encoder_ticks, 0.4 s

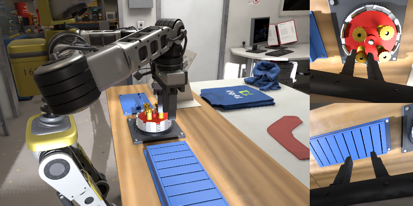R joints 80 102 -64 132 102 -100 43, 261 -384 201, 1 0 -100, 19 98 1, 40. L joints 90 -11 -95 81 -90 85 -116, 350 -140 103, 0 0 -100, 47 88 0, 24. Torso joints 434. Base. Camera -13 -915 468, 37 85 -37, 91 -41 -2
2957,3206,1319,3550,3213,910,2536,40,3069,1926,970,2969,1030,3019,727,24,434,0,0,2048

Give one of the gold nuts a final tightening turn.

2957,3205,1319,3550,3213,910,2536,40,3068,1926,971,2968,1029,3020,203,0,434,0,0,2048
